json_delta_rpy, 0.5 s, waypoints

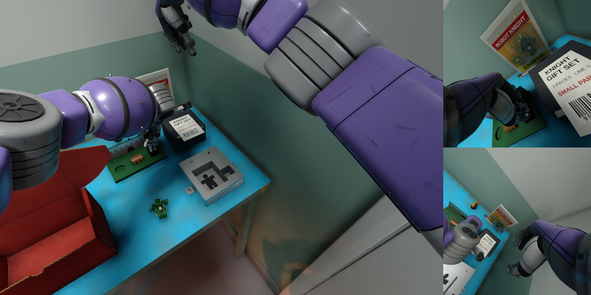R 660 1 353, -2 -32 -95, 89 43 -17, 43, tips 15 18 125, 24 76 126, 7 75 126, -10 40 66. L 668 145 65, -8 12 -99, -84 -55 0, 16, tips 16 -28 124, 24 -58 126, 6 -60 125, -10 -43 56. Base. Head -8 47. Camera 147 -11 556, 68 -9 -73, -14 -99 0

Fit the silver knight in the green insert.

{"right": {"position": {"x": 0.0, "y": 0.1, "z": 0.0}, "thumb": {"thumb_x": 0.7, "thumb_y": -0.2, "thumb_z": 0.1}, "index": {"index_x": 0.0, "index_y": -0.1, "index_z": 0.0}, "ring": {"ring_x": 0.0, "ring_y": 0.0, "ring_z": 0.1}}, "left": {"position": {"x": -2.0, "y": -7.3, "z": -3.3}, "rotation": {"roll": -0.5, "pitch": 0.1, "yaw": 0.0}, "grip": 0.01, "thumb": {"thumb_x": 1.5, "thumb_y": -12.2, "thumb_z": -3.0}, "index": {"index_x": -1.5, "index_y": 7.4, "index_z": -2.5}, "middle": {"middle_x": -0.2, "middle_y": 5.3, "middle_z": -2.3}, "ring": {"ring_x": 0.0, "ring_y": 0.0, "ring_z": -0.1}}, "base": {"forward": 0.1, "left": -0.1, "turn_left": 0.0}}
